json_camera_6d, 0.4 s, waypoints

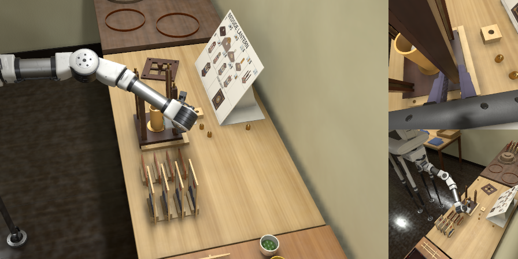R -69 -29 1710, -18 3 98, 97 -15 19, 19. Base. Camera 1275, 2 -71 -70
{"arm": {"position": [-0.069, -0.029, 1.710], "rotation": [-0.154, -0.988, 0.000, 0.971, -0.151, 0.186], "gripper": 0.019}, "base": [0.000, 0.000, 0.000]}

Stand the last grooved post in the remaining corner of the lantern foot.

{"arm": {"position": [-0.069, -0.026, 1.712], "rotation": [-0.154, -0.988, 0.001, 0.971, -0.151, 0.186], "gripper": 0.039}, "base": [0.000, 0.000, 0.000]}
